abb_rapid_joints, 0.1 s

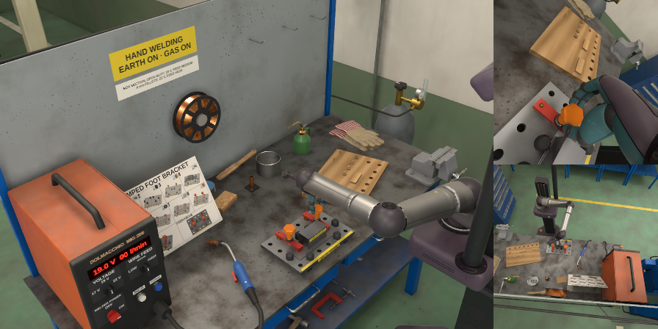R joints -79 79 -81 88 42 71 81, 509 189 113, 1 1 -100, 19 -98 0, 33, tips 15 22 124, 24 70 125, 7 71 125, -10 42 56, -22 42 51. Torso joints 746. Base. Camera -437 1335 1332, 63 -54 -57, -67 -74 -5
MoveAbsJ [-78.9,79.4,-80.5,87.9,42.4,71.4,81.3], vmax, fine, tool0;
g_MoveTo 33.4;
Set_thumb [15.4,21.9,124.3];
Set_index [23.9,69.6,125.3];
Set_middle [6.7,71.1,124.7];
Set_ring [-10.4,42.4,56.1];
Set_little [-22.0,42.3,50.9];
Set_torso [746.5];
Set_base [0.0,0.0,0.0];

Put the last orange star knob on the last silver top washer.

MoveAbsJ [-71.8,81.9,-81.3,78.1,43.9,89.1,100.2], vmax, fine, tool0;
g_MoveTo 18.5;
Set_thumb [15.9,57.1,111.3];
Set_index [21.1,51.0,119.5];
Set_middle [6.5,54.7,119.3];
Set_ring [-10.6,42.6,56.0];
Set_little [-21.6,42.3,50.8];
Set_base [0.0,0.1,0.0];
